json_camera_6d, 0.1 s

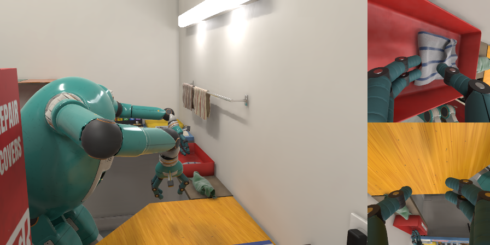R -47 239 1219, 0 80 60, -99 9 -12, 50, tips 0 -34 145, 12 33 147, -12 33 147. L 16 153 1891, 44 84 -30, 20 -42 -88, 23, tips 0 21 146, 12 -20 147, -12 -19 146. Base. Camera 1276, 0 -98 -18
{"right": {"position": [-0.047, 0.239, 1.219], "rotation": [0.150, 0.598, -0.788, -0.989, 0.093, -0.117], "gripper": 0.050, "thumb": [0.000, -0.034, 0.145], "index": [0.012, 0.033, 0.147], "middle": [-0.012, 0.033, 0.147]}, "left": {"position": [0.016, 0.153, 1.891], "rotation": [0.874, -0.331, 0.356, 0.201, -0.421, -0.884], "gripper": 0.023, "thumb": [0.000, 0.021, 0.146], "index": [0.012, -0.020, 0.147], "middle": [-0.012, -0.019, 0.146]}, "base": [0.000, 0.000, 0.000]}

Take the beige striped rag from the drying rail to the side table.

{"right": {"position": [-0.047, 0.239, 1.219], "rotation": [0.150, 0.597, -0.788, -0.989, 0.093, -0.117], "gripper": 0.050, "thumb": [0.000, -0.034, 0.146], "index": [0.012, 0.033, 0.147], "middle": [-0.012, 0.032, 0.147]}, "left": {"position": [0.012, 0.142, 1.887], "rotation": [0.876, -0.336, 0.346, 0.206, -0.388, -0.898], "gripper": 0.023, "thumb": [0.000, 0.021, 0.146], "index": [0.012, -0.019, 0.147], "middle": [-0.012, -0.019, 0.146]}, "base": [0.000, 0.000, 0.000]}
